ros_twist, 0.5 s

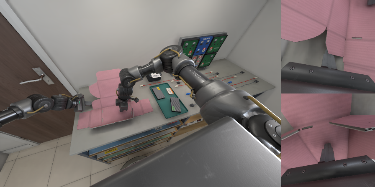R 496 -38 17, 3 26 -96, -99 13 0, 0. L 634 147 22, 27 -62 -74, -89 12 -43, 0. Base. Camera 118 -30 605, 60 -25 -75, -39 -92 0

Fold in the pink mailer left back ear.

right_twist: {linear: {x: 0.000, y: 0.000, z: 0.000}, angular: {x: 0.00, y: 0.00, z: 0.00}}
right_gripper: {position: 0.000}
left_twist: {linear: {x: -0.063, y: -0.015, z: 0.047}, angular: {x: 0.02, y: 0.30, z: -0.01}}
left_gripper: {position: 0.000}
cmd_vel: {linear: {x: 0.000, y: 0.000}, angular: {z: 0.000}}
